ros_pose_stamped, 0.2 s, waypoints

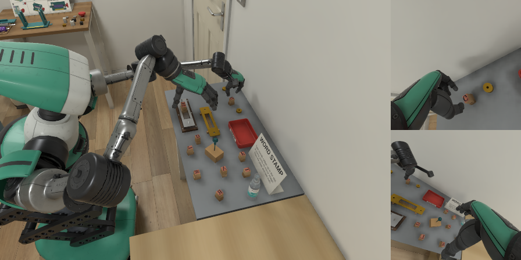R 568 -21 276, 0 0 -100, 100 0 0, 96, tips 15 -12 123, 21 106 124, 4 106 125, -13 107 122, -28 104 102. L 777 291 64, -6 15 -99, -92 -39 0, 19, tips 15 -23 124, 16 -71 126, 7 -43 74, -10 -40 66, -22 -39 59. Camera 521 -605 765, 6 69 -72, 99 -10 -1
right_pose: {position: {x: 0.5680, y: -0.0211, z: 0.2758}, orientation: {x: -0.707, y: -0.707, z: 0.000, w: 0.000}}
right_gripper: {position: 0.0960}
right_thumb: {thumb_x: 0.0149, thumb_y: -0.0120, thumb_z: 0.1231}
right_index: {index_x: 0.0211, index_y: 0.1056, index_z: 0.1242}
right_middle: {middle_x: 0.0039, middle_y: 0.1063, middle_z: 0.1253}
right_ring: {ring_x: -0.0126, ring_y: 0.1067, ring_z: 0.1216}
right_little: {little_x: -0.0282, little_y: 0.1043, little_z: 0.1022}
left_pose: {position: {x: 0.7774, y: 0.2907, z: 0.0645}, orientation: {x: -0.832, y: 0.549, z: 0.067, w: 0.044}}
left_gripper: {position: 0.0193}
left_thumb: {thumb_x: 0.0149, thumb_y: -0.0226, thumb_z: 0.1242}
left_index: {index_x: 0.0155, index_y: -0.0706, index_z: 0.1256}
left_middle: {middle_x: 0.0065, middle_y: -0.0433, middle_z: 0.0738}
left_ring: {ring_x: -0.0099, ring_y: -0.0402, ring_z: 0.0659}
left_little: {little_x: -0.0216, little_y: -0.0392, little_z: 0.0591}

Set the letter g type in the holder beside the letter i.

right_pose: {position: {x: 0.5680, y: -0.0210, z: 0.2758}, orientation: {x: -0.707, y: -0.707, z: 0.000, w: 0.000}}
left_pose: {position: {x: 0.7779, y: 0.2908, z: 0.0635}, orientation: {x: -0.832, y: 0.549, z: 0.067, w: 0.043}}
left_gripper: {position: 0.0192}
left_thumb: {thumb_x: 0.0150, thumb_y: -0.0225, thumb_z: 0.1242}
left_index: {index_x: 0.0154, index_y: -0.0706, index_z: 0.1255}
left_middle: {middle_x: 0.0065, middle_y: -0.0433, middle_z: 0.0739}
left_little: {little_x: -0.0213, little_y: -0.0390, little_z: 0.0587}
